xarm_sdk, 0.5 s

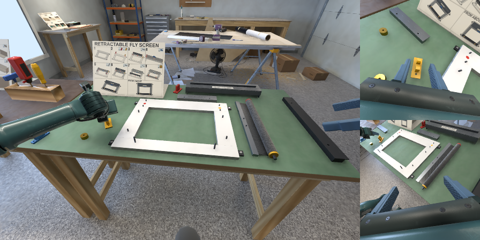R 438 -364 225, 53 55 -65, 71 -70 0, 110. L 635 343 74, 68 34 -65, 45 -89 0, 44. Base. Head 2 38. Camera 115 4 449, 79 3 -61, 4 -100 0
right.set_servo_cartesian([438.0, -364.3, 225.0, -179.6, -49.8, 45.1])
right.set_gripper_position(850)
left.set_servo_cartesian([634.9, 342.7, 73.7, 179.8, -49.7, 27.1])
left.set_gripper_position(342)
base.move(0.0, 0.0, 0.0)
head.move(2.3, 37.7)

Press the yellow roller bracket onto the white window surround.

right.set_servo_cartesian([438.5, -364.2, 224.7, -179.5, -49.8, 45.1])
left.set_servo_cartesian([653.3, 352.6, 32.2, 180.2, -50.4, 28.5])
